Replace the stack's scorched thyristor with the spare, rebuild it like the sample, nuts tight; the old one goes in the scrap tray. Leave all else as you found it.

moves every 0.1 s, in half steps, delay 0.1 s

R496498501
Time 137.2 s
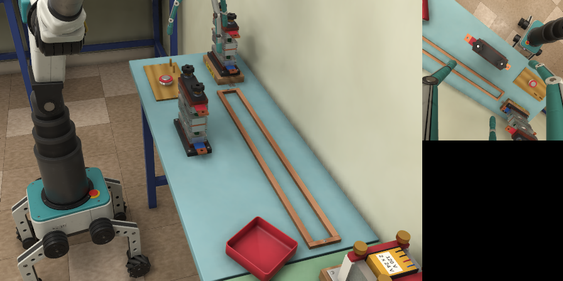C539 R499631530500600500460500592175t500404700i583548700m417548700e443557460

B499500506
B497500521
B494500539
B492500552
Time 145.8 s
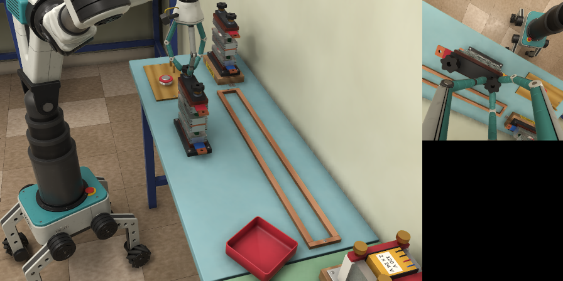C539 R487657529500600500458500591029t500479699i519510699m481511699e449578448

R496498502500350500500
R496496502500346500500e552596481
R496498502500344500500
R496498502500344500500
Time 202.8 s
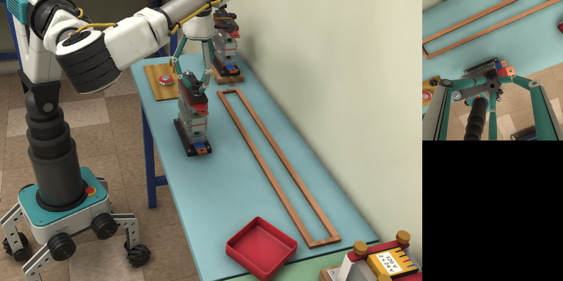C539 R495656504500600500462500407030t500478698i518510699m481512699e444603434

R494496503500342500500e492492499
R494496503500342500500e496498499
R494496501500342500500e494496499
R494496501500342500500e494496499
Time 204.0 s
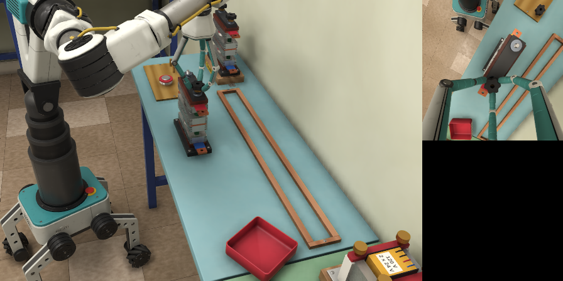C539 R495656505500600500593500537030t500479698i517511699m480511699e444605434

Rt500512497i483490494m519488493
hold
Rt500506498i491495497m510494497
R496496501500498500500t500501500i499500500m501500500
R496496501500524500500t500499500i501500500m499500500
R496496501500572500500t500499500i501500500m499500500
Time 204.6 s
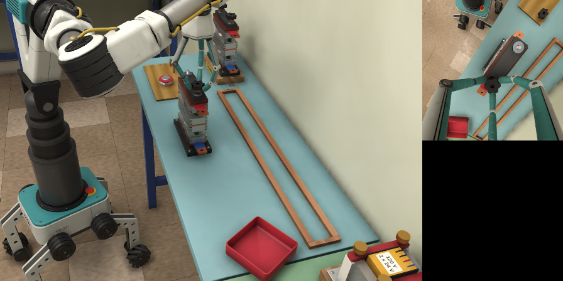C539 R495656505500600500592500538033t500478699i519512699m479513700e444604434

R498498500500616500500t500498500i501501500m499500500
R498496500500642500500t500497500i501502500m498501500
R498496500500652500500t500496500i505503500m496502500
R496496501500656500500t500496501i505503500
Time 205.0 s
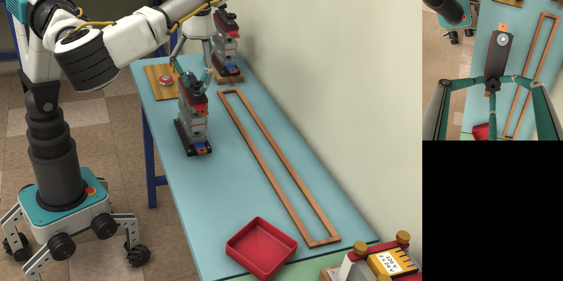C539 R495656504500600500598500478038t500475699i521513699m477513700e442599435

R496498501500658500500i504501500
R498498502500658500500t500498500i501500500
R498498502500656500500
R498496500500656498500
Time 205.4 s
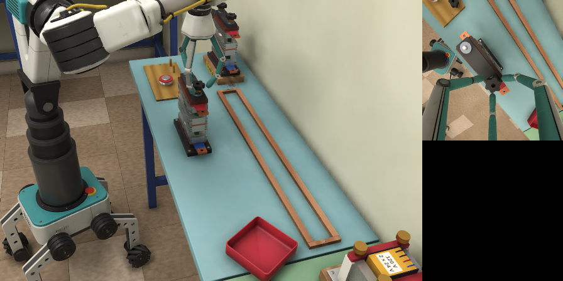C539 R495656504500600500545500411046t500471699i526515699m474515700e437589437

R496496501500656498500e463426525
R496496501500656498500
R496496502500658500500
R498498502500658500500e470432534
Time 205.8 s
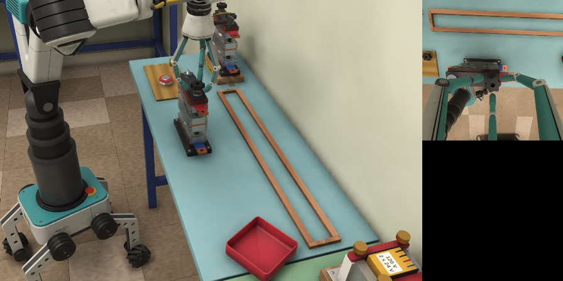C539 R495656504500600500461500408046t500471699i526515699m474515700e431577441

R498498500500658500500e479452527
R496498501500656498500e488476514
R496496501500656498500e496498501
R498498500500656500500e503510494
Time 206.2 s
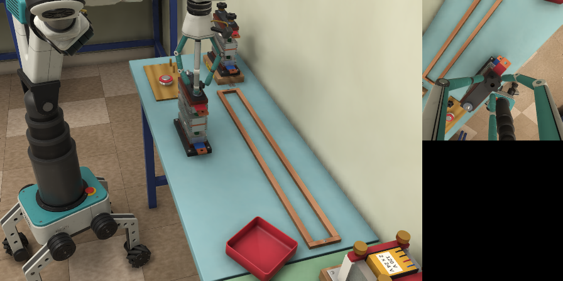C539 R495656504500600500404500472046t500471699i526515699m474515700e429570445

R498498500500656500500e502504498
R498498500500658500500e502500500
R496496501500658500500e500502500
R496496502500658500500e503508496
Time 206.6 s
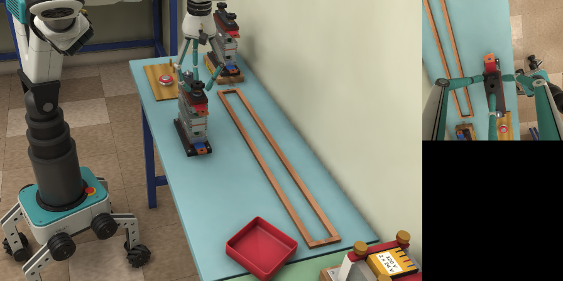C539 R495656504500600500417500556046t500471699i526515699m474515700e428570445

R498498500500656500500e504506498
R498498502500656500500e504504498
R496498501500656500500t500505500i496497500m505497499e500496502
R496496501500658500500t500509500i492495500
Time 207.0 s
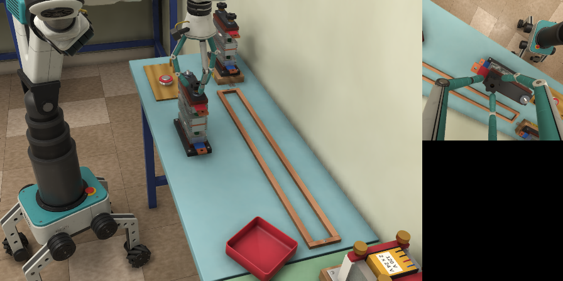C539 R495656504500600500490500599046t500471699i525515699m474515700e428570445

R496496501500632500500t500504500i496498500m505497500e485462526
R498496500500586500500t500504500i496498500m504498500
R496496502500516500500t500501500i499500500m501500500
R498498500500442500500t500508498i491495497m508494497
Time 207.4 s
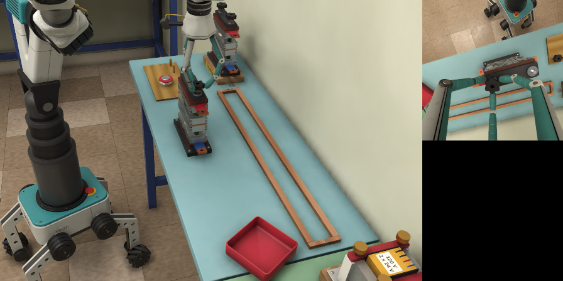C539 R495655505500600500554500584034t500477699i520511699m479514700e426565449

R498498500500388500500t500512496i486492495m513490495
R498498500500358500500t500514496i485491495m517489494
R500496500500348498500t500515495i483490494m520488493
R498496502500344498500t500517495i480489493m522486492e537590457
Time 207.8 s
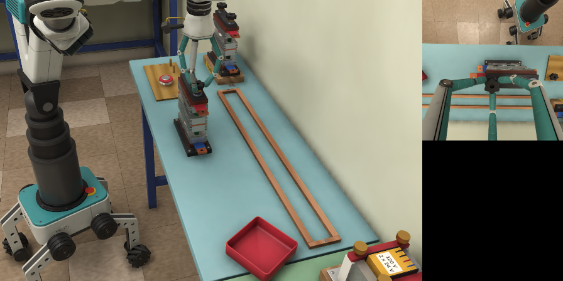C539 R495655504500600500499500600031t500478699i518510699m479513699e431575442

R498494502500342500500t500519493i477488491m524484490
R498496502500342500500t500521493i474487490m526482489
R499496504500342500500m526481489
R497496504500344500500
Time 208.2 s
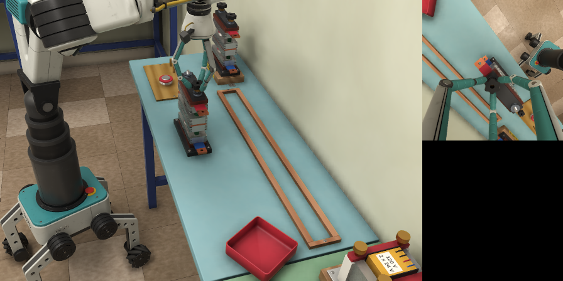C539 R495655504500600500422500563030t500479698i518509698m480513699e436588437

R497494504500344500500
R497494504500344500500
R495494505500342500500
R495494505500342500500
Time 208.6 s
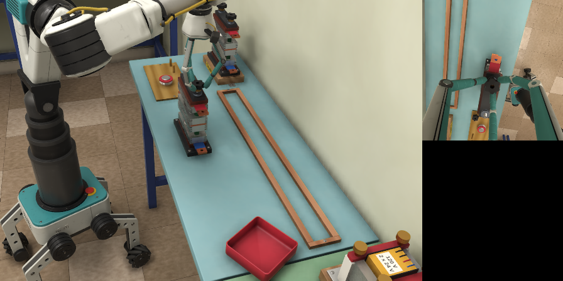C539 R495655504500600500402500481030t500479698i517509698m480513699e441598435

R495496505500342500500i474488490m525480488e509524495
R495496505500344500500e502510498
R492496503500344500500e494498499
R492494503500344500500e496500499
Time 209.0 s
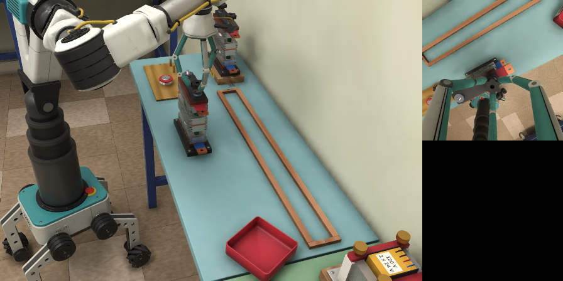C539 R495655504500600500452500412030t500479698i517510698m480512699e443601435

R492494503500342502500e494494499
R492494501500342502500e500504498
R492496501500342502500e494496499
R494496501500344500500e498504498
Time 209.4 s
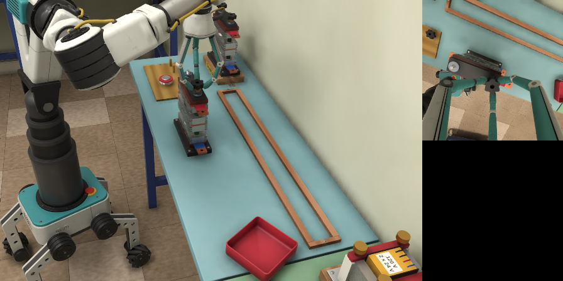C539 R495655505500600500537500407030t500479698i517510698m480512699e443601435

R494496501500344500500e492494499
R494496501500344500500e498502498
R494496499498344500500e494492501
R494496499498344500500
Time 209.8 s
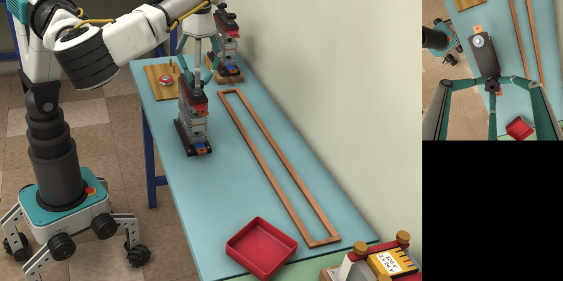C539 R495655505501600500595500469030t500479698i517510698m479512699e443601435

R496496499498370500500
R496496499500416502500
hold
R498496498500486500500t500520494i476487491m526479488
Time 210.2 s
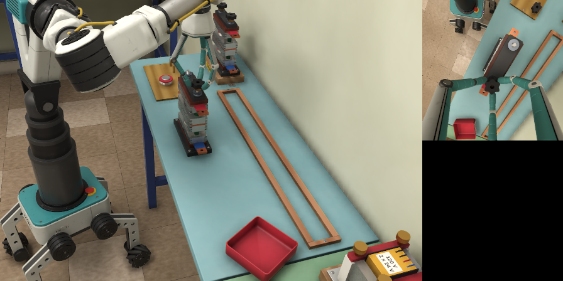C539 R495654505500600500594500534030t500479698i516510698m479512699e444603434

hold
hold
hold
R496486499
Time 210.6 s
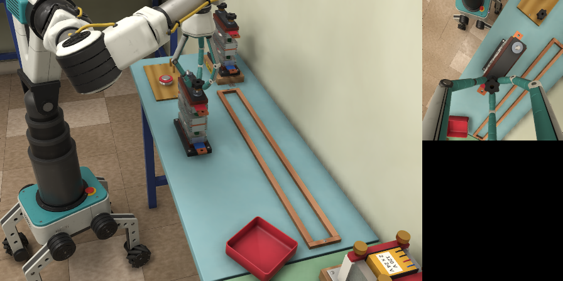C539 R495654505500600501592499538030t500479698i516510698m479511699e444603434

R499472496
R511458489498510500500e501480506
R526456481500524500500t499514496i488491495m520487492e491458511
R546490468500560500500e481450508
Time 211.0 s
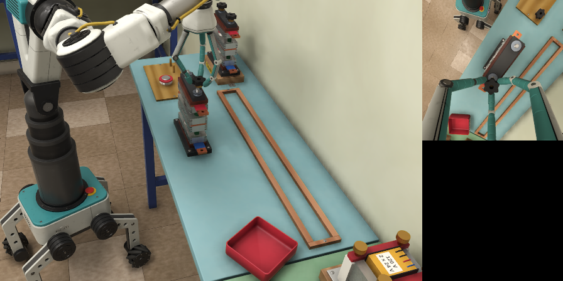C539 R497649503500600500594500534030t500478698i515510698m477510699e444600435

R565536453500596500500t499514496m522487491
R578574444500624500500t499514496
R583594439500636500500
R581600439498640498500t499516496i483489494m523484491
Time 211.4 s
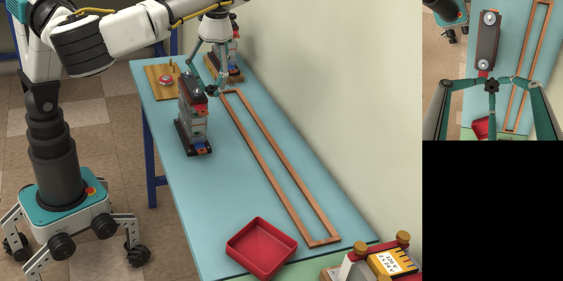C539 R508658495499600501597501475031t500478698i516510698m478511699e442595436

R577604442498640498500t499519494i480488492m526482489
R570612449498638498500t499521493i478487491m528481488
R563620454500630498500t499521493
R550628463499594496500t499521493
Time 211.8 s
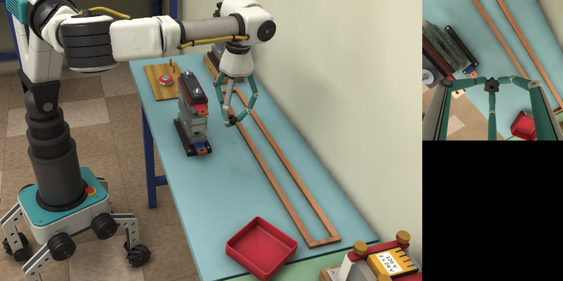C539 R521677486499600500551501414030t500479698i516509698m478511699e446595438

R537630471t499521493
R524624481500520498500
R513612488t499520493
R505586495
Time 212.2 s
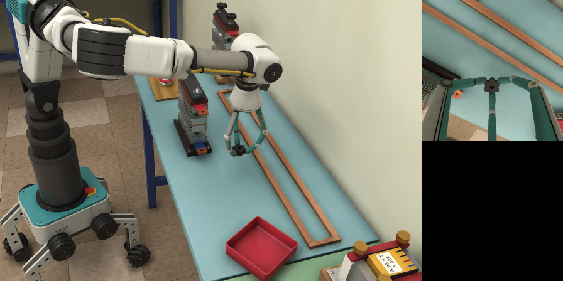C539 R526697482499600501530501405030t500479698i516509698m478511699e451600439

R500558498t499513497i487492496m518488494
R496530501t500504499i496497499m506496498
R496512501t500499500i501500500m499500500
Rt500499500i501501500m499500500
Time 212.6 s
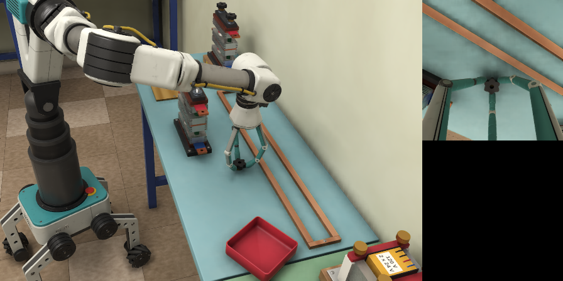C539 R527705482500600500530501405033t500477699i517510699m477512699e453602439

Rt500499500i501501500m499501500
Rt500498500i501501500m499501500
Rt500497500i503501500m497501500
hold
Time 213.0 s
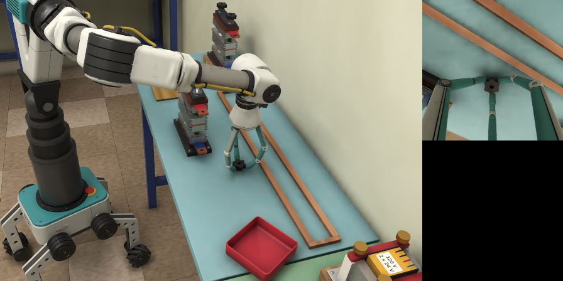C539 R527706482500600500530500405038t500474699i519511699m475513699e453602439

Rt500498500i505503500m499501500
Rt500498500i504503500
Ri503502500
Ri502501500
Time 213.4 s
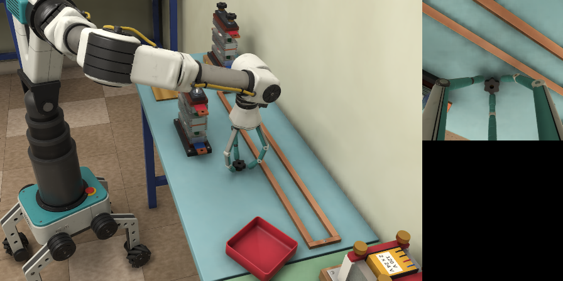C539 R527705482500600500530500405045t500471699i525515699m474514699e453602439

Rt500499500
Rt500499501
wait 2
R498480500t500494500i506503500m495504500
R498458500t500488500i511506501m490506501
R498424500t500484500i514508501m486508501
R496396502t500487500i511507500m489507500
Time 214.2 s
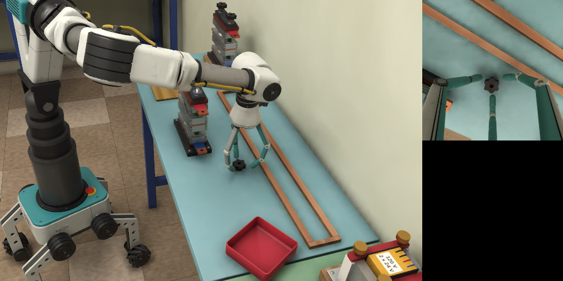C539 R527702482500600500530500405064t500461700i533519700m467519700e452600439

R495374505e479478497
R489362507e480478499
R480360515500502500500m499500500
R467362526500510500500
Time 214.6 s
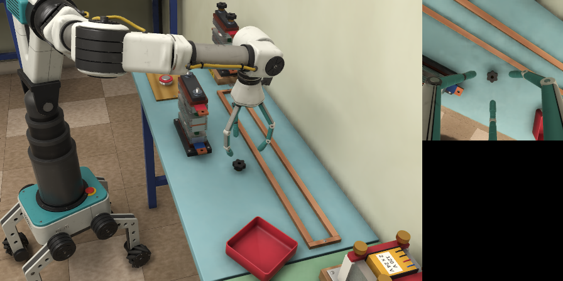C539 R526683482500600500530500405084t500451700i542525700m458525699e448596439

R449372543498544500500
R435384557498582500500
R420402569500610500500
R411416578500624500500
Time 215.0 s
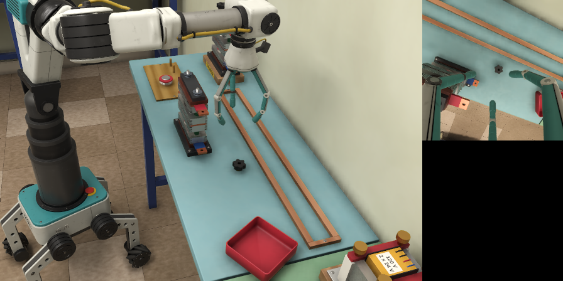C539 R519662489501600500504500400084t500451700i542525700m458524700e442586440

R404428583502630500500
R400436585502632502500
R398442588502632502500e450420535
R398454588502626502500e465448523
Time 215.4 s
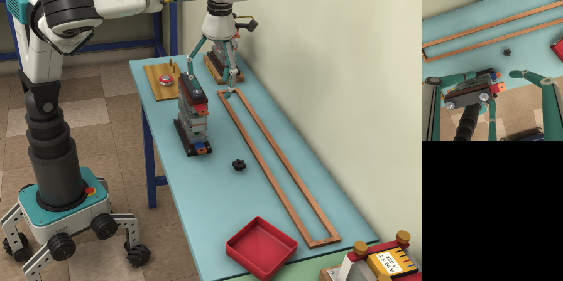C539 R504651502501600500437500422084t500451700i542525700m458524700e433572446

R411494576500600502500e487484506
R427534562500570500500e504504498
R454556538502538502500e511514495
R476556519502518500500e513514494
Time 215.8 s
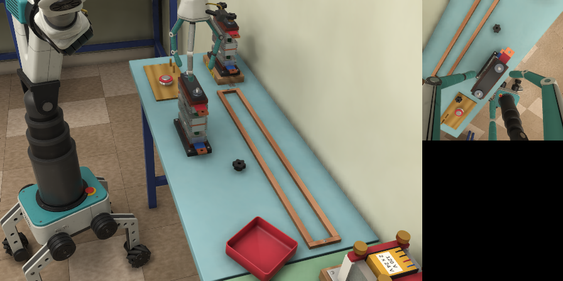C539 R490651514501600499406500466084t500451700i542525700m458524700e432569447

R489536507
R494518503
hold
hold
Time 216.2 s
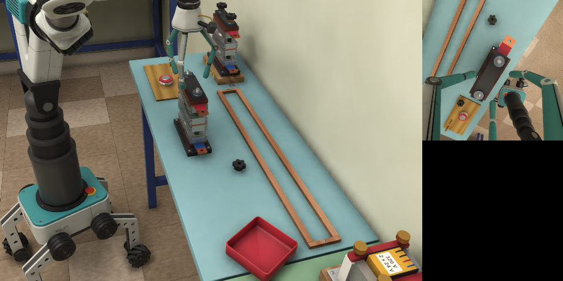C539 R488657516500600500405500470084t500451700i542525700m458524700e433570447

hold
R500508500
R500520500
R500534500
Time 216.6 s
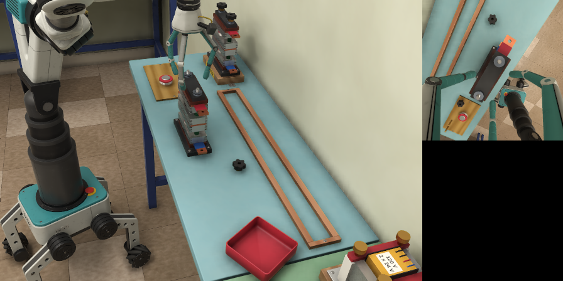C539 R488658516501600500405501470084t500451700i542525700m458524700e433570447

R500542500
R498542500
R496534501
R496520501
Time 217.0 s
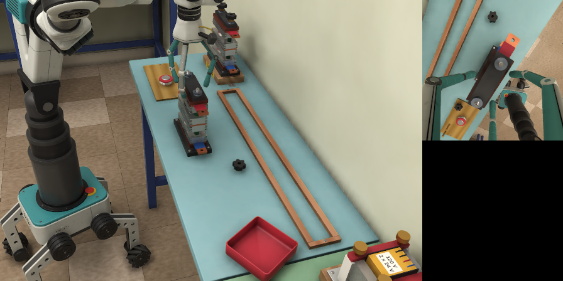C539 R489665516500600500405500470084t500451700i542525700m458524700e436572446

hold
hold
Rt500503500i498498500m502499500
Rt500508500i493495500m507496500
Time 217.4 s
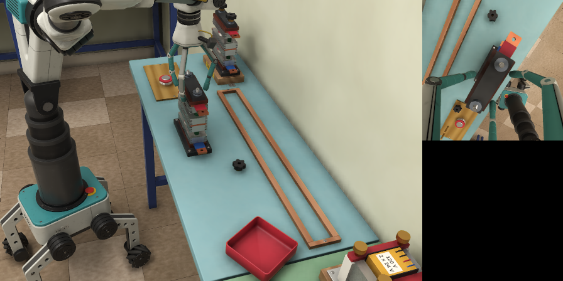C539 R489666516500600500405501470084t500452700i542524700m458524700e436572446

Rt500512500i490494500m510494500
Rt500512500i490494500m510494500
Rt500499500i501500500m510494500
Rt500505499i496496499m504496499
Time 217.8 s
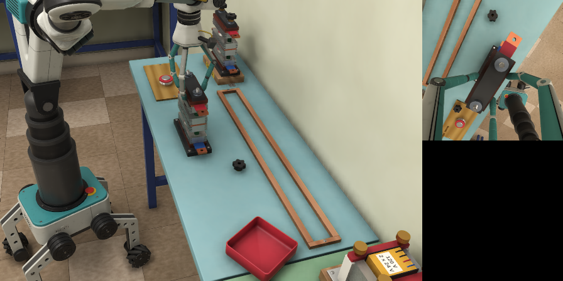C539 R489666516501600500405501470066t500459700i534521700m468520700e436572446

Rt500515496i484489496m513490496
Rt500526494i473484493m521485493
Rt500528493i475482492m524482492
Rt500528493i484481494m518481493
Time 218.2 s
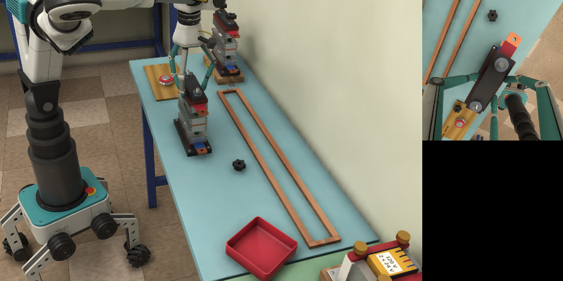C539 R489667516500600500405500470051t500460699i520519697m479519697e436572446

Rt500525495i491480496m511480495
Ri492479495m509479495
Ri492479495m509478495
Rt500526494i493479495m508478495
Ri482484493m518485493
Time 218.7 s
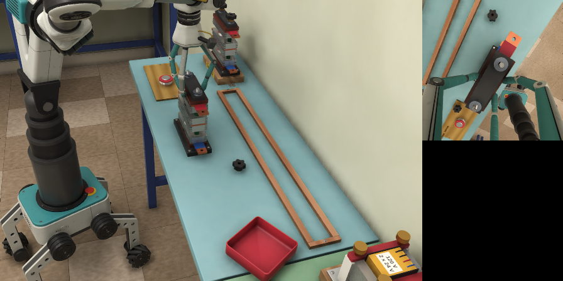C539 R488667516500600500405500470051t500459699i521518697m479517697e436572446

R496492501t500526495i484486494m516486494
R494482501t500525495i486486495m514486495
R492470499t500523496i491485496m509485496
R492458501500500500500i490486496m510486496
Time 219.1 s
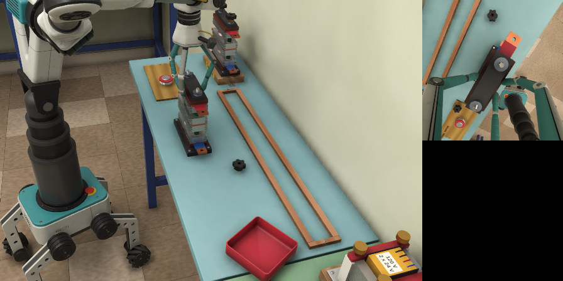C539 R488666516500600500405500470048t500459699i518518697m482518697e435572446

R494458501
R496466501
hold
hold
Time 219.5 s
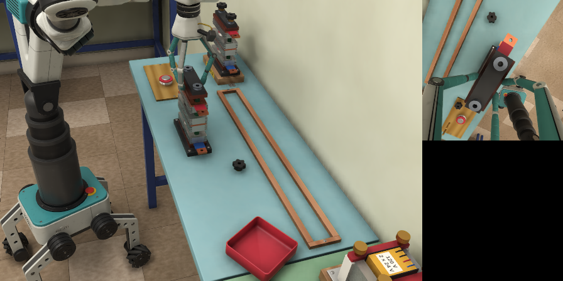C539 R488661516500600500405500470048t500459699i517518697m482518697e434571446

hold
Rt500522496i491487496m509487496
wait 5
R498484502
R498470502502502498500
R498452502502506498500
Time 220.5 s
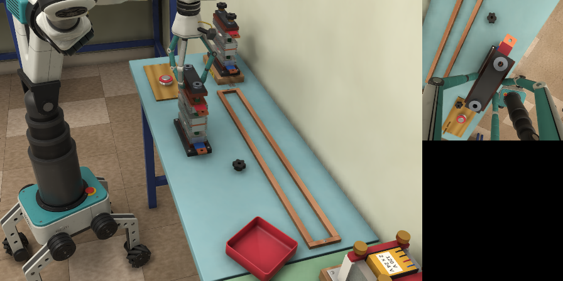C539 R488660516500600500405500470048t500459699i517518697m482518697e433570446

R502440504500510498500
R518436516500522498500e508482517
R540440529500534500500e539490523
R560458543500544500500e561486537
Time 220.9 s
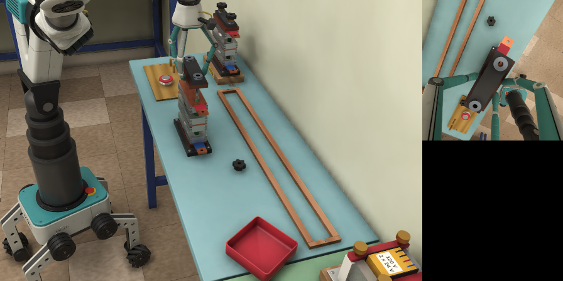C539 R490651517501600500403501478048t500459699i517518697m482518697e434567449

R575476551500550500500
R581488554500552500500
R582492558500552498500
R584494558500552498500e575486565
